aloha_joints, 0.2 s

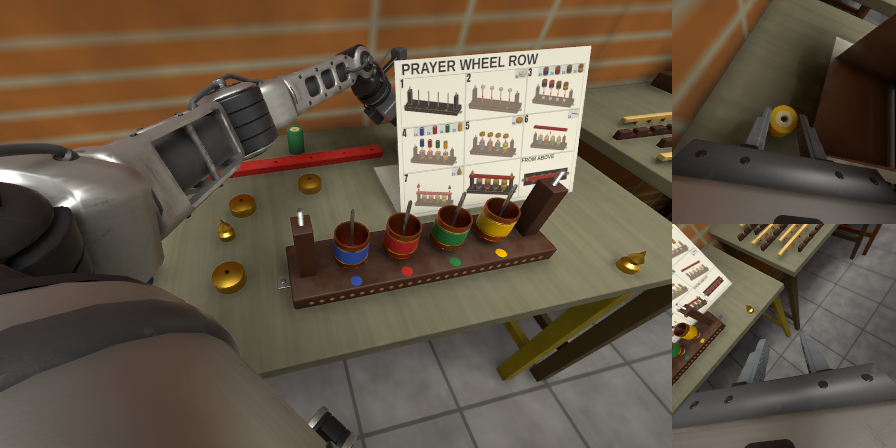R joints 89 93 -62 130 -95 71 32, 413 -339 1017, 70 10 -71, 15 -99 0, 43. L joints 74 33 -63 35 -86 52 -40, 718 321 828, 62 -35 -71, -49 -87 0, 35. Torso joints 297. Base. Head 38 47. Camera 103 50 1170, 54 43 -73, 62 -78 0
[1.290, 0.572, -1.091, 0.606, -1.496, 0.904, -0.702, 0.32, 1.558, 1.625, -1.089, 2.276, -1.661, 1.244, 0.554, 0.40, 0.297, 0.000, 0.000, 0.000, 0.668, 0.812]

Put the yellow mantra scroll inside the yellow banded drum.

[1.290, 0.572, -1.090, 0.604, -1.494, 0.905, -0.704, 0.28, 1.558, 1.625, -1.089, 2.276, -1.661, 1.244, 0.554, 0.40, 0.297, 0.000, 0.000, 0.000, 0.668, 0.811]
